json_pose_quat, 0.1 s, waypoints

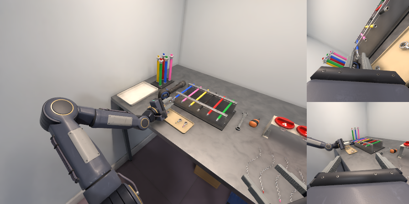R 375 -68 145, 58 81 -7, 81 -58 -3, 110. L 560 372 75, 100 -6 -2, -5 -46 -89, 24. Camera 37 56 547, 60 50 -62, 64 -77 0
{"right": {"position": [0.375, -0.068, 0.145], "rotation": [0.321, -0.655, -0.327, -0.601], "gripper": 0.110}, "left": {"position": [0.560, 0.372, 0.075], "rotation": [0.344, -0.597, 0.390, -0.611], "gripper": 0.024}}

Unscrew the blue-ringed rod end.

{"right": {"rotation": [0.321, -0.654, -0.327, -0.601]}, "left": {"position": [0.560, 0.373, 0.074], "rotation": [0.478, -0.492, 0.517, -0.512], "gripper": 0.015}}
